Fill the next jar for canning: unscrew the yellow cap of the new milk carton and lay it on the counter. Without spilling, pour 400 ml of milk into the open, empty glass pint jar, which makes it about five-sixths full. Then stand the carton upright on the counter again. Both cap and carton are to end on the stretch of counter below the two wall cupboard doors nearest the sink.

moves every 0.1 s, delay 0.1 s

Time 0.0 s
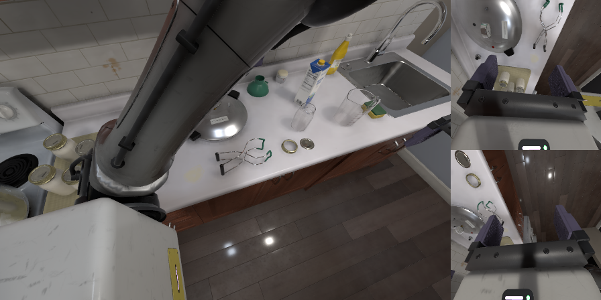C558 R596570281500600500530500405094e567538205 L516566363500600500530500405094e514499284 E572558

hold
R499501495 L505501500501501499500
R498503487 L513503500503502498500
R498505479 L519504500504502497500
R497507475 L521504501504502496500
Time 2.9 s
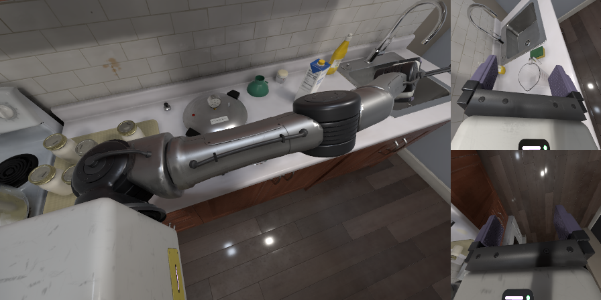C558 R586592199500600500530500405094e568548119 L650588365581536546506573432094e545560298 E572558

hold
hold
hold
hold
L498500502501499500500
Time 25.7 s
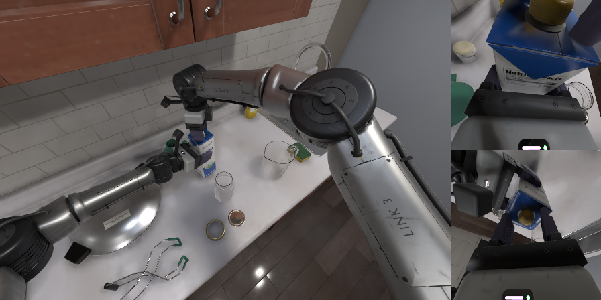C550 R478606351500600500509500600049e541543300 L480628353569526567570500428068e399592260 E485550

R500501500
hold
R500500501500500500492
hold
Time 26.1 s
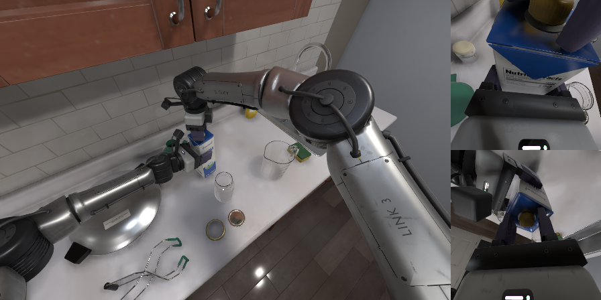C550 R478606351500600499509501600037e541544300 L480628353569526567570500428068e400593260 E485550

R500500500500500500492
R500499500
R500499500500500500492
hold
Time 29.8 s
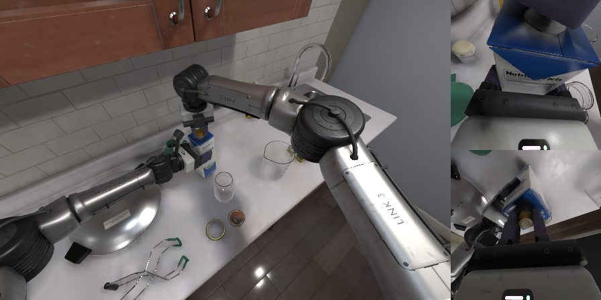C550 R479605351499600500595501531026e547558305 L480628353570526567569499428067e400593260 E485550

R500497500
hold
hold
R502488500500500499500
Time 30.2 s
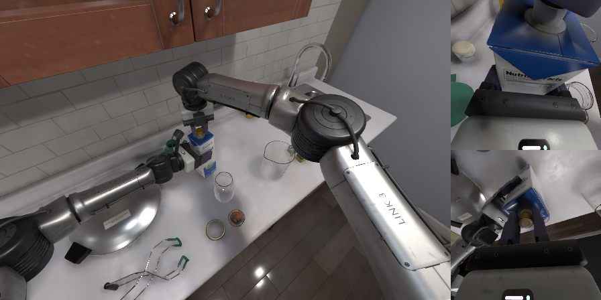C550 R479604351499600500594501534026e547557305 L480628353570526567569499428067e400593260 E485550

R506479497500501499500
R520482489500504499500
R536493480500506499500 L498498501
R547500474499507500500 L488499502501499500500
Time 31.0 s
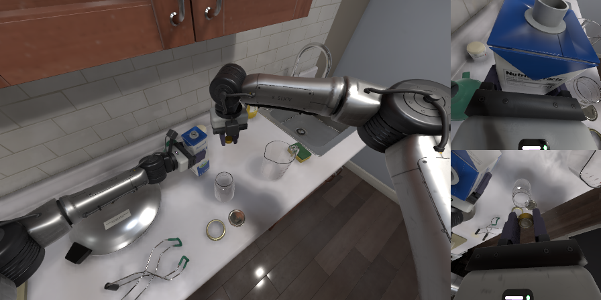C550 R506599335500600500598500519026e578550304 L474627353567526570571508430067e397592258 E485550

R553505469499510500500e556501483 L507496493510500510500
R551510470499511500500 L506494494510500510500
R548519472499511500500 L506495494510500510500
R536537479500510500500 L507495493510500509500
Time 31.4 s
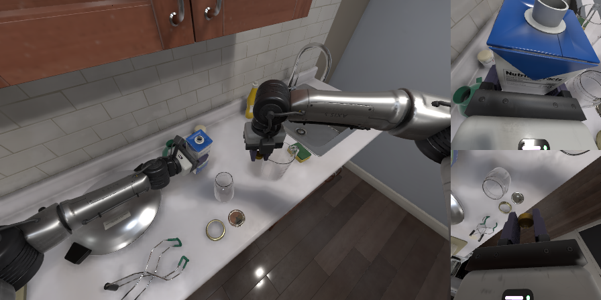C550 R528602322500600500600500503026e602551297 L476626350562525574568529433067e395594257 E485550

R523553487500510500500 L507495494509500508500e500501500
R510562494499510499500e508525501 L504496497506500505500
R503565498500509500500e497527506 L501496500503501502500
R500566501500508500500e493529508
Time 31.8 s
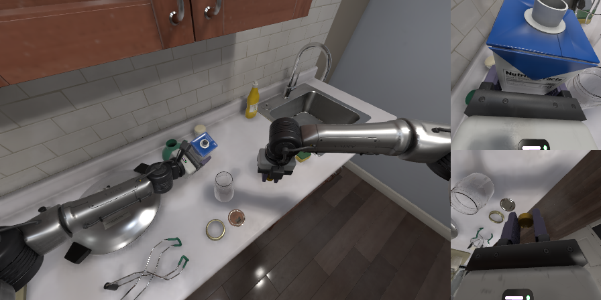C550 R536625317501600499599499489026e613560294 L479625348560524576565542436067e395595256 E485550

R500565501500507500500e493531507
R500562501500505500500e491530507
R500557501e490528505 Le500500500
R500545501501501501500e491522504
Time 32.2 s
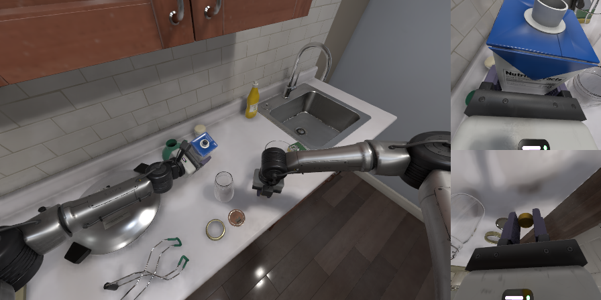C550 R536652317501600499598499480026e609573297 L479625348561523576564542436067e395595256 E485550

R500534500
R500525501
R500520501500500500516
R499511501
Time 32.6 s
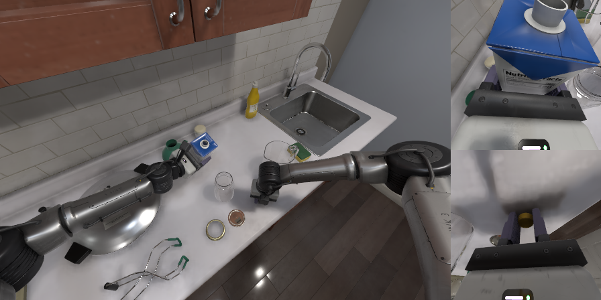C550 R536667317500600499598500480026e606581298 L479625348561524576564542436067e395595256 E485550

R500504500
R500500501
hold
hold
R500497501
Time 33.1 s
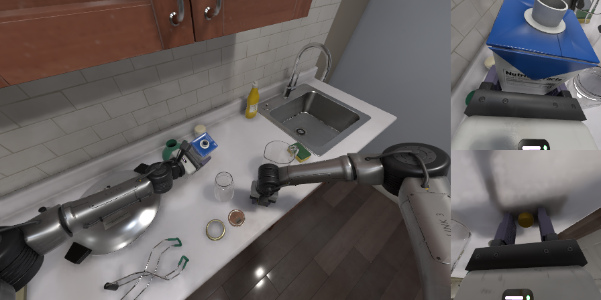C550 R536669317500600499598500480042e605583299 L479625348561524576564542436067e395595256 E485550

R500489501
R500478501
R500463501
R500452501
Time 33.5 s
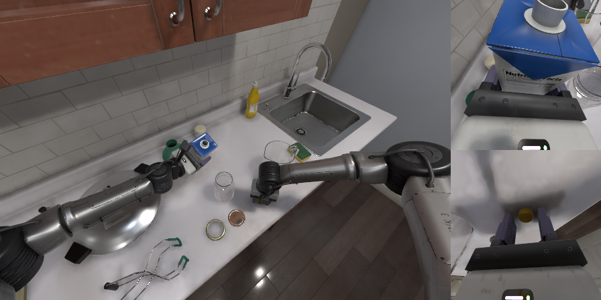C550 R536664317500600499598500480042e607581298 L479625348561524576564542436067e395595256 E485550

R500443501e509470495
R499437501e507467495
R497435501e507467494
R494436500
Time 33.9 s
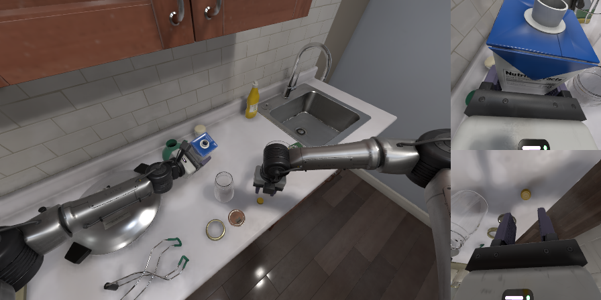C550 R536641317500600500598500480042e611569296 L479625348561524576564542436067e395595256 E485550

R490440499
R486446499
R485459499
R488471499
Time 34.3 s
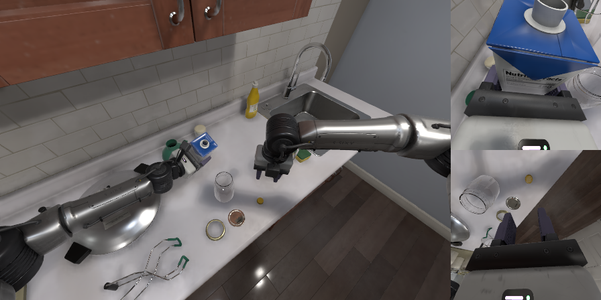C550 R532615316500600500598500480042e610557295 L479625348561523576564542436067e395595256 E485550

R494485499
R498495500
hold
hold
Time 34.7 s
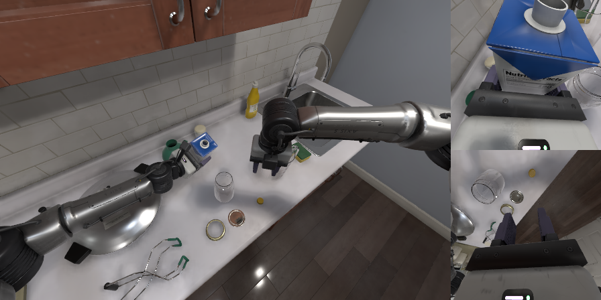C550 R529607316500600499598500480042e608554295 L479625348561524576564542436067e395595256 E485550

hold
hold
R499500502
hold
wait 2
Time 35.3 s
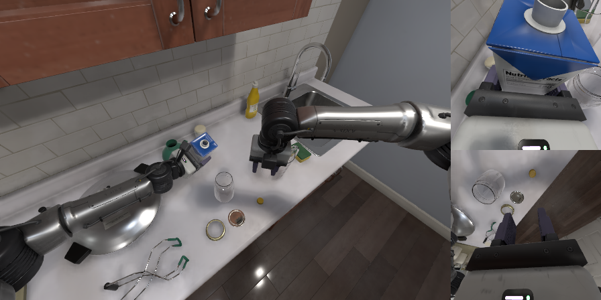C550 R529607316500600499598500480042e608554296 L479625348561524576564542436067e395595256 E485550

L501499498504499503500
L503500496507499506500
L506502493510500509500
L509503492512500511500
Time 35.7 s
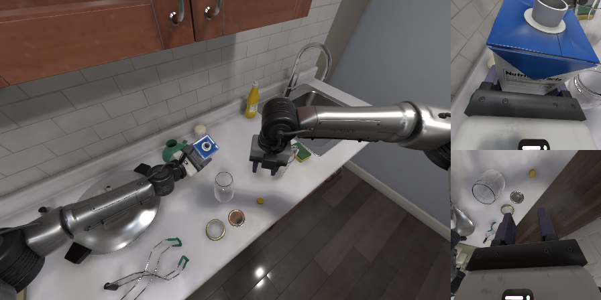C550 R529607316500600499598500480042e608554296 L480626346558522578562550439068e395596256 E485550

L510504491513500512500
L509502491513500513500
L507499493513500513500
L506496495513500513500
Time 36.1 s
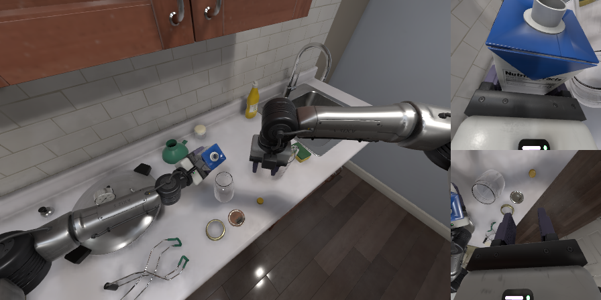C550 R529607316500600499598500480042e608554296 L484628342555518582551570450068e396600255 E485550

L504497497512501512500e502496503
L502500499511501511500
L499505501511500510500
L498510502510500510500
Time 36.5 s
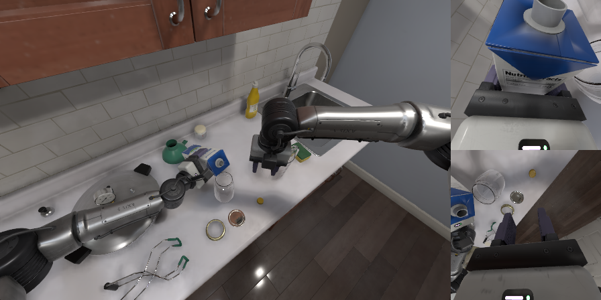C550 R529607316500600499598500480042e608554295 L485628341553513584537585463068e397599256 E485550

L498507502510500509500
L497502503509500509500
L497498504508499508500
L497496505508500507500
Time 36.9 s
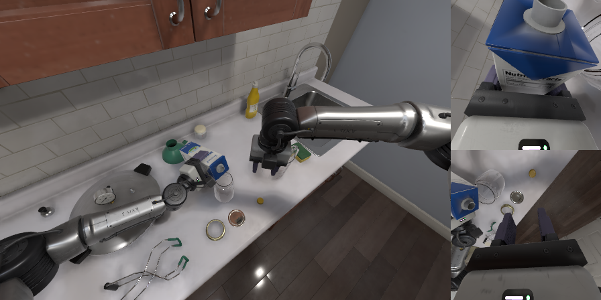C550 R529607316500600499598500480042e608554296 L484631342551509586526593474068e398603256 E485550

L497495504507500507500
L497495503506500506500
L497495503506500505500
L497496503506500505500
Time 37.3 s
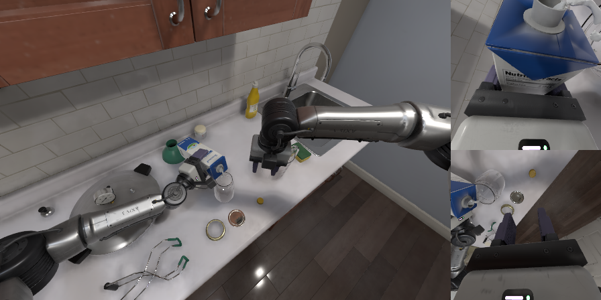C550 R529607316500600499598500480042e608554295 L483630343550506586518597483068e398603256 E485550

L498496502505500504500
L499496502504500503500
L499496502504500503500e500495502
Re499496499 L499496501504500503500e500494502
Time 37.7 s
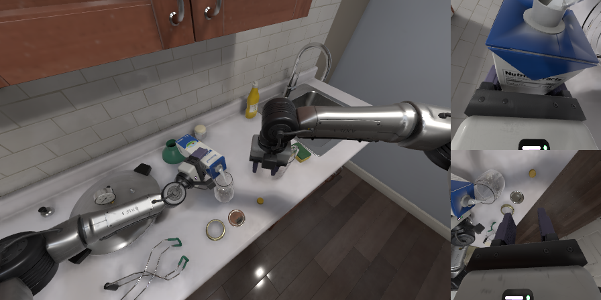C550 R529607316500600499598500480042e608554295 L482629344550504587513598488068e398603256 E485550

L499496501503500503500e500497501
L499498501502500502500
L500498501502500502500
L500498501
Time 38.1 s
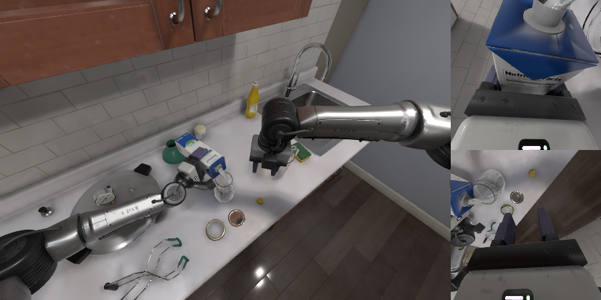C550 R529608316500600499598500480042e608553295 L482628344550503587510599490068e398602256 E485550

L500497501502500501500
hold
hold
L500498501502500501500
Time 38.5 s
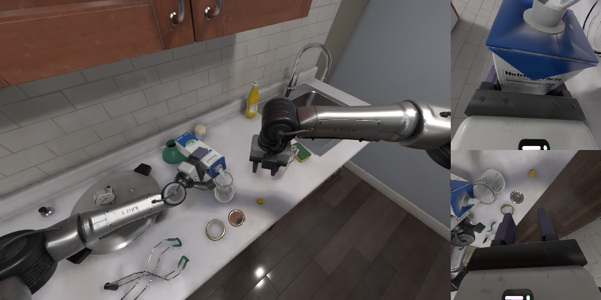C550 R529607316500600499598500480042e608553295 L482628344550503587509599491068e398602256 E485550

L500497501
hold
hold
L500498500502500502500
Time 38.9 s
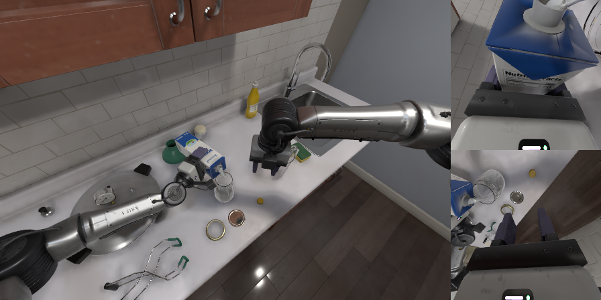C550 R529607316500600499598500480042e608553295 L482628344550503587509599492068e398602256 E485550

hold
hold
hold
hold
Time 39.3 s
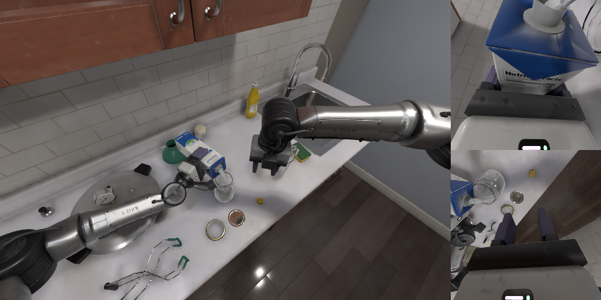C550 R529607316500600499598500480042e608553295 L482628344550503587508599493068e398601256 E485550

L499497501502500501500
hold
hold
hold
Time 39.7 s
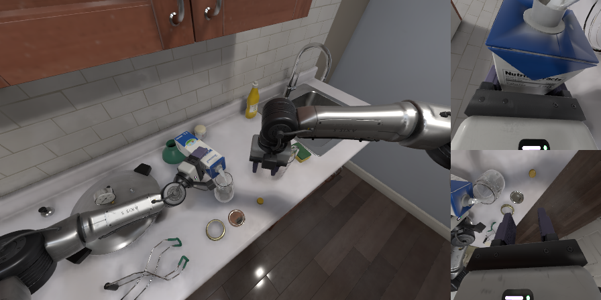C550 R529607316500600499598500480042e608553295 L482628344550502587507600493068e398601256 E485550

hold
L500498501502500501500
hold
hold
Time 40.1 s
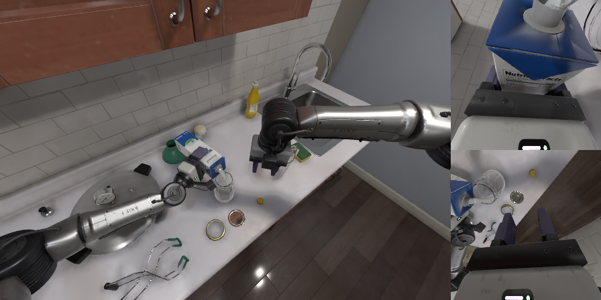C550 R529607316500600499598500480042e608553295 L482628344550502587507600494068e398601256 E485550

L500498500501500501500
hold
hold
hold
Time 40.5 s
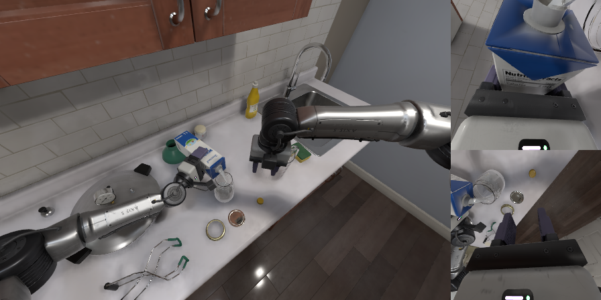C550 R529607316500600499598500480042e608553295 L482628344550502587506600494068e398601256 E485550

hold
hold
hold
hold
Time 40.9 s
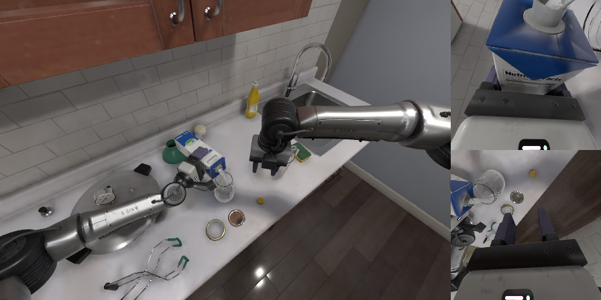C550 R529607316500600499598500480042e608553295 L482628344550502587506600494068e398601256 E485550

hold
hold
hold
hold
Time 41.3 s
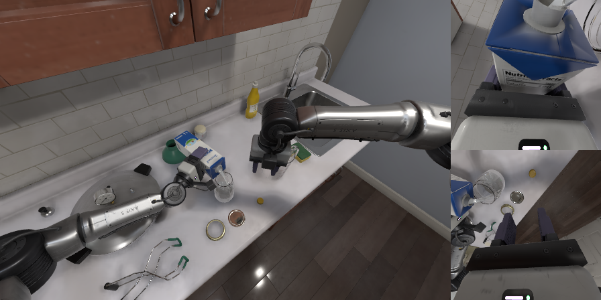C550 R529607316500600499598500480042e608553295 L482628344550502587506600494068e398601256 E485550

L501498501501500501500
L501497500502500502500
hold
L499497501502500502500
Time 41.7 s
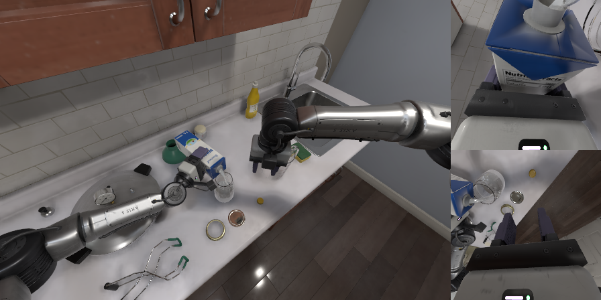C550 R529607316500600499598500480042e607553295 L482627344550502587505600495068e398601256 E485550

hold
L500497501502500501500
hold
hold
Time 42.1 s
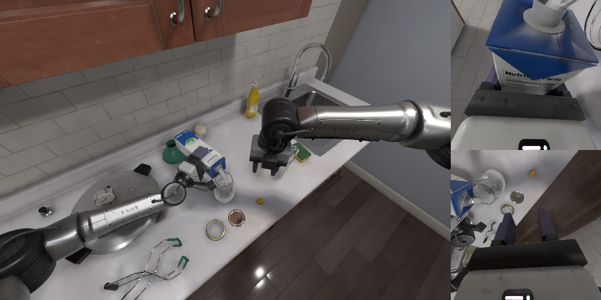C550 R529607316500600499598500480042e608553295 L482627344550501587504600496068e398601257 E485550

L500498501501500501500
hold
L500498500502500501500
hold
